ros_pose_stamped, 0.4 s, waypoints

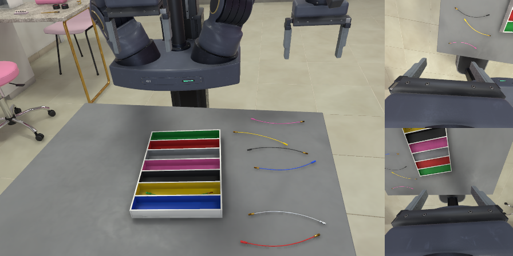R 445 13 262, 0 0 -100, 0 -100 0, 110. L 353 407 197, 0 0 -100, 0 -100 0, 110. Camera 1102 231 508, -80 -15 -58, -13 99 -8
right_pose: {position: {x: 0.4453, y: 0.0129, z: 0.2617}, orientation: {x: 1.000, y: 0.000, z: -0.001, w: 0.000}}
right_gripper: {position: 0.1100}
left_pose: {position: {x: 0.3529, y: 0.4065, z: 0.1972}, orientation: {x: 1.000, y: 0.000, z: 0.000, w: 0.000}}
left_gripper: {position: 0.1100}

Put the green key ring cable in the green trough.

right_pose: {position: {x: 0.4388, y: 0.0000, z: 0.2617}, orientation: {x: 1.000, y: 0.000, z: -0.001, w: 0.000}}
left_pose: {position: {x: 0.3697, y: 0.3935, z: 0.1922}, orientation: {x: 0.999, y: 0.039, z: -0.001, w: 0.001}}
left_gripper: {position: 0.0700}
